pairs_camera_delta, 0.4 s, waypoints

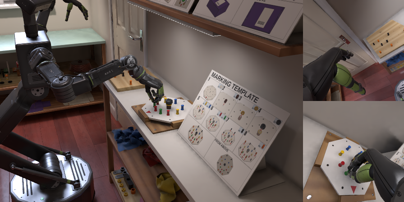R 17 -7 1455, 8 90 42, 99 -10 2, 0, tips 16 38 124, 24 52 126, 6 53 126, -10 41 66, -21 39 59. L -446 -490 1852, 0 91 43, -92 16 -35, 96, tips 15 12 123, 21 -106 124, 4 -106 125, -13 -107 122, -28 -104 102. Base. Camera 685, 0 -91 -42

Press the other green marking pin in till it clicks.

R: position x=-3 y=+19 z=+8 rotation rx=-0.1 ry=+0.1 rz=-0.1 thumb thumb_x=+0 thumb_y=+5 thumb_z=+0 index index_x=-1 index_y=-5 index_z=-1 middle middle_x=+0 middle_y=-4 middle_z=-1 ring ring_x=+0 ring_y=+0 ring_z=-1 little little_x=+0 little_y=+0 little_z=+0 | L: position x=-3 y=-1 z=+1 rotation rx=+0.0 ry=+0.0 rz=-0.1 | base forward=+0 left=+0 turn_left=+0.0
